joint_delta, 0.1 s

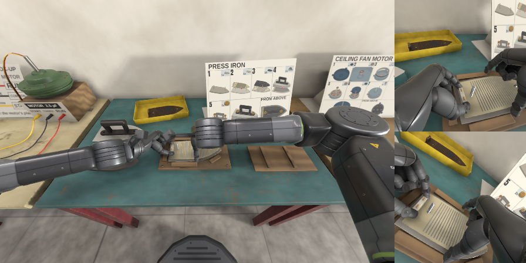R joints 98 23 -94 113 -131 82 -88, 488 8 43, 0 7 -100, 100 7 0, 70, tips 15 -11 123, 15 105 124, 7 44 74, -10 41 66, -21 39 59. L joints 87 61 -95 127 35 -40 108, 483 105 41, 6 -66 -75, -100 -9 0, 17, tips 15 -24 124, 15 -69 125, 6 -45 63, -10 -43 56, -22 -42 51. Torso joints 179. Base. Head 0 37. Camera 165 1 480, 68 0 -73, 0 -100 0

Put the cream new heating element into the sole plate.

R523501519503532514489501t500500500i500500500m500500499r500500499l500500499 L490498502497486501506485t502491498i502508498m500500500r500501500l501501501 B500500500
